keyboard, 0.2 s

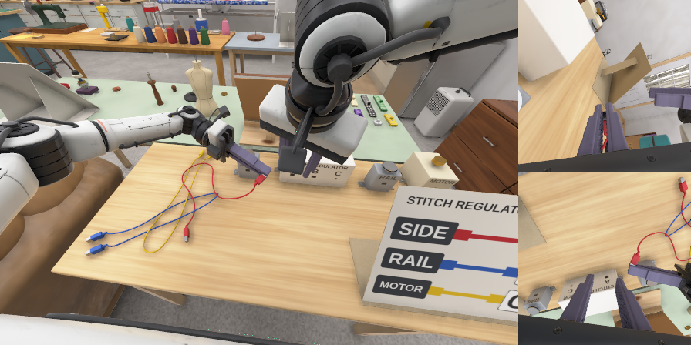R 77 274 266, 7 93 36, -86 -12 50, 39. L 16 364 330, 83 30 -47, 15 -93 -33, 7. Base. Head 6 48. Camera 1346, 0 74 67, 100 0 0

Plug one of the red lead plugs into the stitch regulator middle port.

R> a32 f22 w15 i3 q3 L> d7 r7 w12 k4 q9 l3 x7
